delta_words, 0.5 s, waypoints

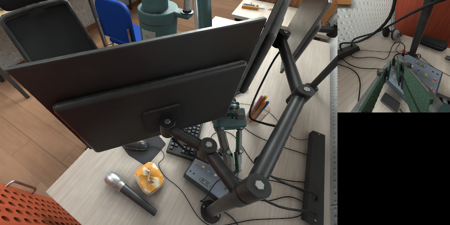R 243 597 206, 5 46 -89, -100 -2 -7, 19. Camera 1424, 0 80 60, 100 0 0

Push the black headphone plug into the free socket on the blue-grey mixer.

R left 1 up 7 away 10 tipnear 4 close 1
